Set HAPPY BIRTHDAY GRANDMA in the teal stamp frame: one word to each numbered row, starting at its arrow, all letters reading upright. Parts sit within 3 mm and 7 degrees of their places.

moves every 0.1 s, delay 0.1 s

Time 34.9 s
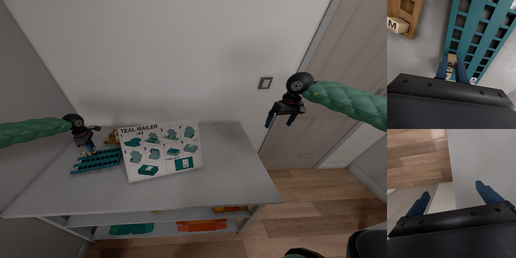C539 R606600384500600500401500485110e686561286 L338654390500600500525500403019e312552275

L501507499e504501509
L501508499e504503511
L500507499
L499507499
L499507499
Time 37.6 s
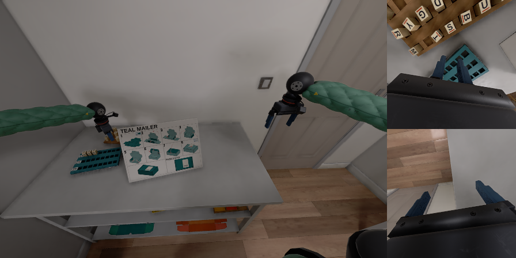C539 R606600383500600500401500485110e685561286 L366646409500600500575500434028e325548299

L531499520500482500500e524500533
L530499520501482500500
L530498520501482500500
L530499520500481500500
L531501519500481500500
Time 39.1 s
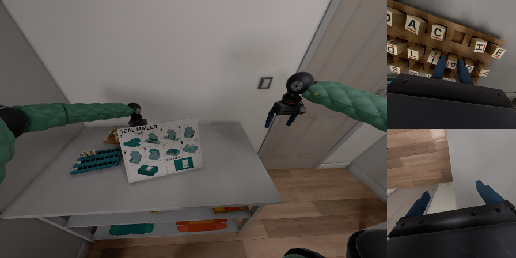C539 R605600383500600500401500485110e685561285 L401660432500600500600500501028e350555327

hold
hold
hold
hold
L498498498
L498498498
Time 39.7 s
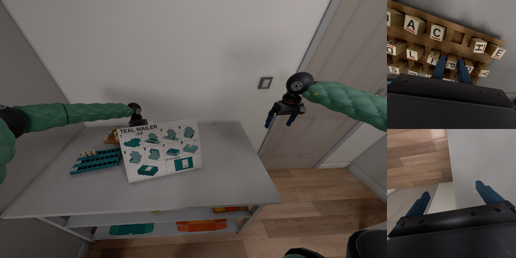C539 R605600383500600500401500485110e685561285 L401660432500600500600500501028e349555327

hold
L499499499
hold
L499499499500500500484
hold
hold
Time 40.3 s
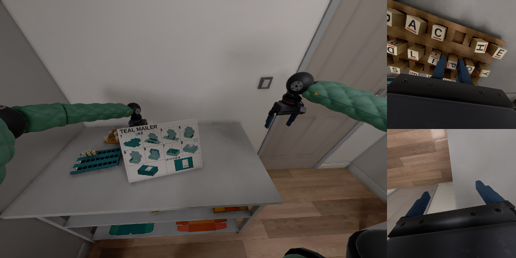C539 R605600383500600500401500485110e685561285 L401660432499600500600501501024e349555327

hold
hold
hold
L499497499
L499490499500500499490
L499482498500499499500
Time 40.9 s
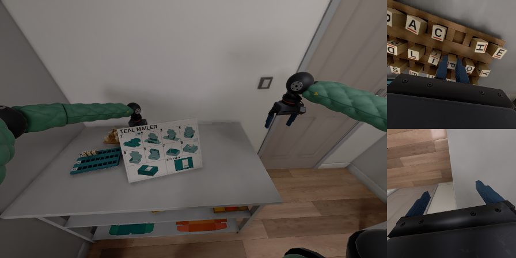C539 R605600383500600500401500485110e685561285 L401659432500600500600500501019e349554326

L498473498500495500500
L497467497500490500500
L491471492500485500500
L483479487500482500500
L478485484500481500500
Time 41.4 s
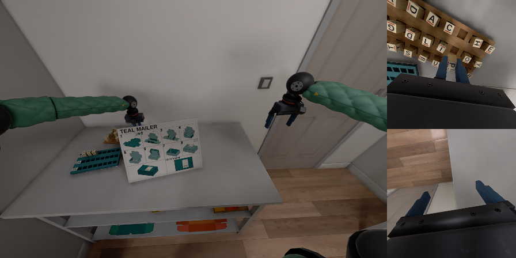C539 R605600383500600500401500485110e685561285 L397645430500600500598500522019e344547322

L477489483500481500500e490493490
L477492482500481500500
L476494482500481500500
L476496482499481500500
L475497482499480500500
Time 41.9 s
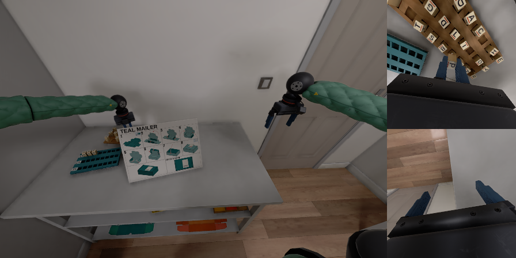C539 R606600383500600500401500485110e685561286 L385642421500600500584500555019e335544312

L476499482500480500500
L475499482500480500500
L475499482500481500500
L476499482500481500500
L475499482500481500500
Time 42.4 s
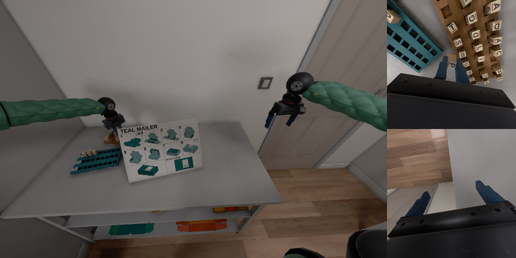C539 R606600383500600500401500485110e685561286 L372642412500600500558500581019e327543301

L475498482500481500500e491498486
L476498481500480500500
L476499482500480500500
L475500482500480500500
L476501482500481500500
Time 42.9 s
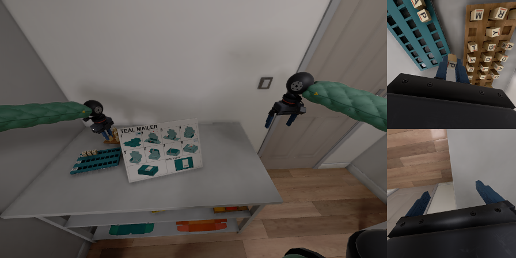C539 R606600383500600500401500485110e685561286 L360642403500600500525500597019e320542290

L476502482500481500500
L476504483500481500500
L475506482500480500500
L478509483500481500500e495504490
L483515487500483500500e498505496
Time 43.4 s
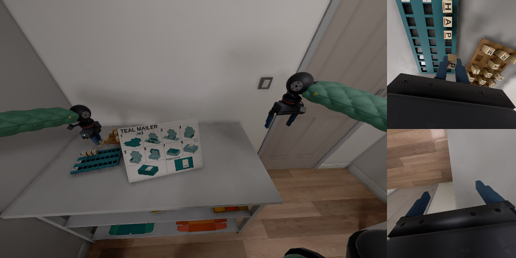C539 R606600383500600500401500485110e686561286 L347645394500600500490500599019e315544280

L488520491500485500500e501507503
L493519494500491500500
L498514498
L500507499500499500500
hold
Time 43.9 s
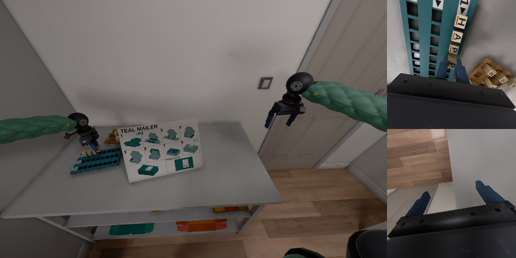C539 R606600384500600500401500485110e686561286 L344654392500600499475501597019e314547280

L500498499
hold
L500499499
hold
L501499499
hold
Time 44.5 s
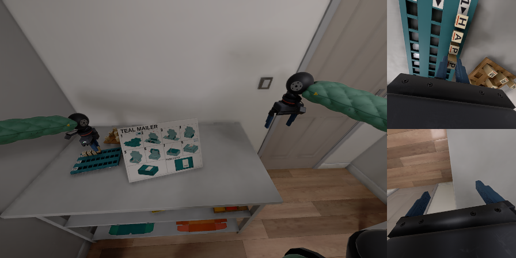C539 R606600384500600500401500485110e686561286 L344654392500600500475500597019e314547280

hold
L500499499
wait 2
L499502499
L499506498
L499508498
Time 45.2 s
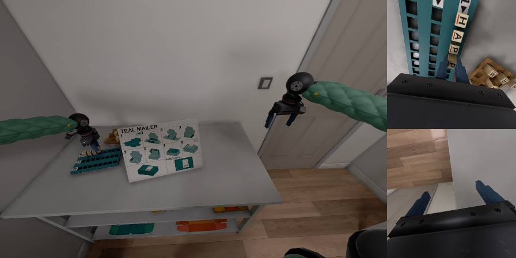C539 R606600384500600500401500485110e686561286 L344655392500600500475500597019e315548280

L499508499
L500507499
L500506499
L500504499
hold
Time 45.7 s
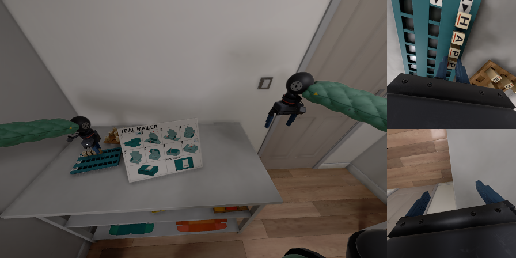C539 R606600383500600500401500485110e686561286 L344660392500600500475501597019e315549281

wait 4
L499498499
hold
hold
hold
L500498499500500500514
hold
hold
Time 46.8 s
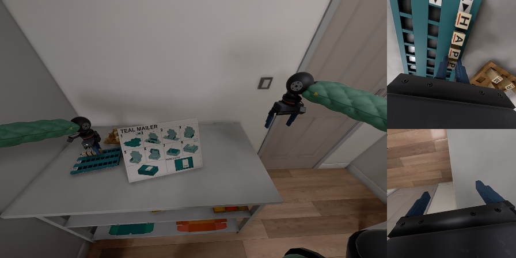C539 R606600383500600500401500485110e686561286 L344660392500600500475501597029e315549281

hold
L500495499
L500489499
L500481502
L501473507500501500500
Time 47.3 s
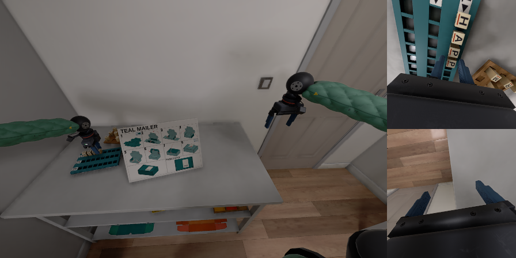C539 R606600383500600500401500485110e686561286 L344657392500600500475500597033e315548280

L503473518500502500500e510491520
L506478533500503500500
L509485546500504501500
L509493549500504501500
L509497549501504500500
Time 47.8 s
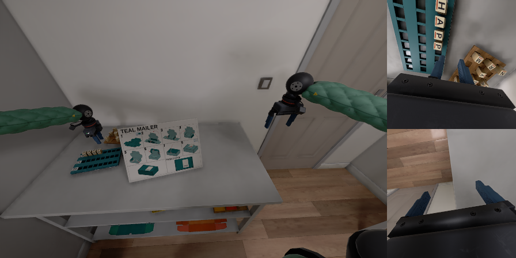C539 R606600384500600500401500485110e685561287 L347647409500600499480501598033e323545296

L508501547501504500500
L508505546501504500500e537512550
L508511541501503500500
L506518530501502500500
L502524514
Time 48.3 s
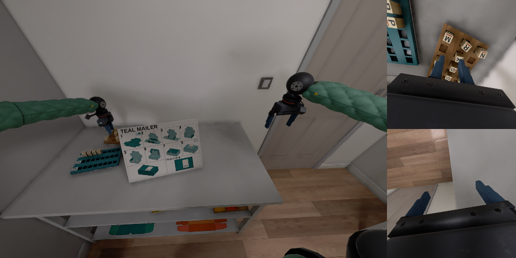C539 R606600383500600500401500485110e685561285 L351650432500600500486500599033e337551315

L499525504
L498517499
L500510498
hold
hold
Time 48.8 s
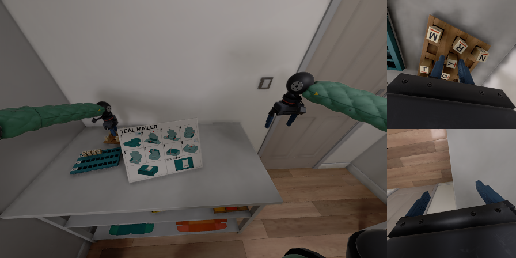C539 R606600383500600500401500485110e686561285 L352660435500600500487500599033e340556317

hold
hold
hold
hold
L498499498
hold
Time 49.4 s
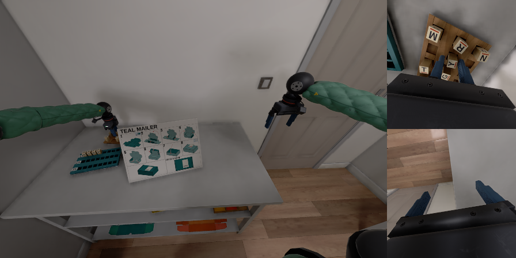C539 R606600383500600500401500485110e685561285 L352660435500600500487500599033e339556317

hold
hold
L499499499500500500479
hold
hold
hold
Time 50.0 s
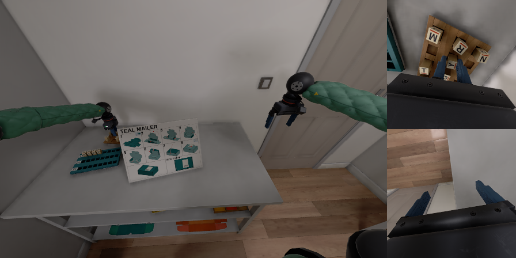C539 R606600383500600500401500485110e685561285 L351660435500600500487500599019e339556317

L499494498
L499486498
L500479499500503500490
L500475499500508500500
L499478498500513500500
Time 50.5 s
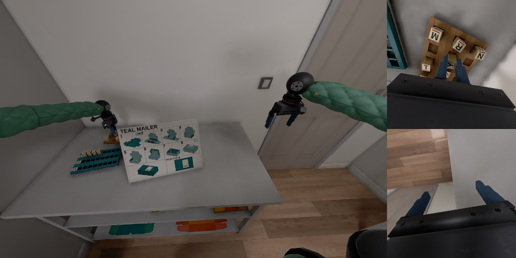C539 R606600383500600500401500485110e686561285 L352654435500600500490500600019e338552316

L498483496500517500500
L499488495500519500500
L499490493500519500500
L499491491500519500500
L499491490500520500500
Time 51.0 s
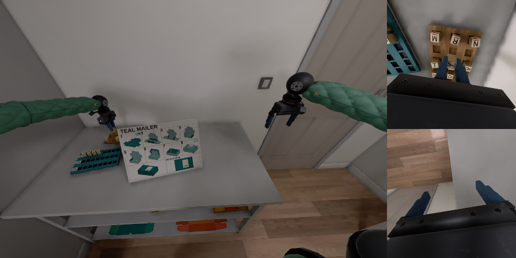C539 R606600383500600500401500485110e685561285 L351647433500600500522500598019e335550312

L499493489500520500500
L499494489500520499500e500499500
L500495489500519499500
L499494488500519500500
L499495487500520500500
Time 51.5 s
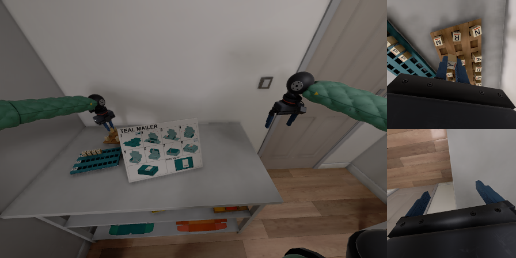C539 R606600383500600500401500485110e685561286 L352644428500600500556500583019e331547307

L499496488500520500500
L499497488500519500500
L499497488499519500500
L499497488500519500500
L500497488500519500500
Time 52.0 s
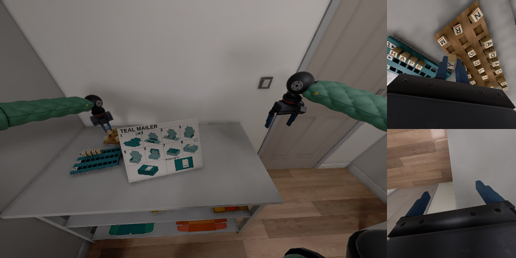C539 R606600383500600500401500485110e686561286 L351642422500600500582500557019e327547302

L499497488500520500500
L499498488500520500500
L500498487500520500500
L499499487500519500500
L499499488500519499500e499502499
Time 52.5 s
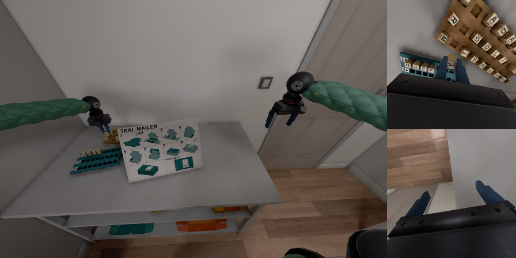C539 R606600383500600500401500485110e685561286 L351641416500600500597500524019e324547297

L499499488500519499500
L499499488500520500500
L499500488500519500500
L500499488500519500500
L500500487500520500500
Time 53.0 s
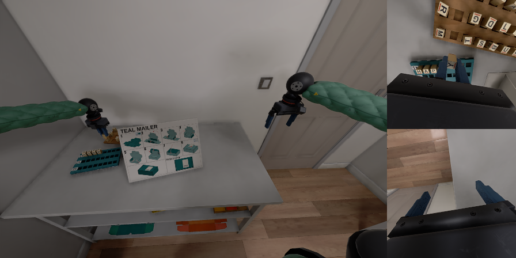C539 R606600383500600500401500485110e686561286 L351642410500600500599500488019e321548292

L499500487500520500500
L499500488500519500500e500499500
L499500488500519500500
L500501488499520500500
L499501488500520500500
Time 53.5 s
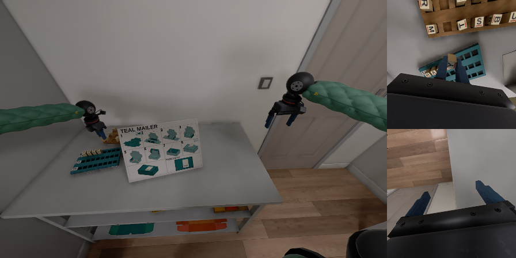C539 R606600383500600500401500485110e686561286 L351643404500600500588500453019e318547288

L499501489500519500500
L499502488500519500500
L500502488500520500500
L499503488500520500500
L500504489500520500500
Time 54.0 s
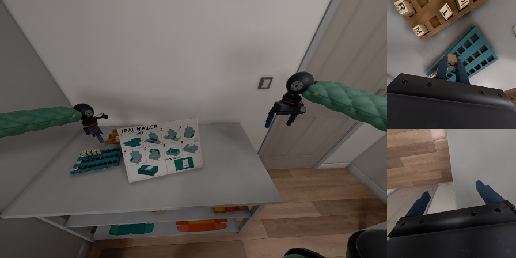C539 R606600383500600500401500485110e686561286 L351644398500600500566500425019e316548283

L500505490500519499500
L500506490500519499500e501501502
L499508491500519500500e502503505
L500511494500519500500e503505507
L500514496500515500500e503508507
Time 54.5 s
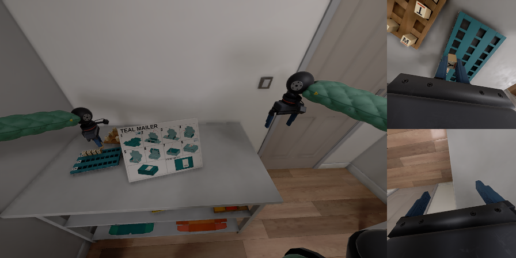C539 R606600384500600500401500485110e685561286 L351648394500600500535500406019e315549281

L499515498e504509509
L499511499500502500500
hold
hold
hold
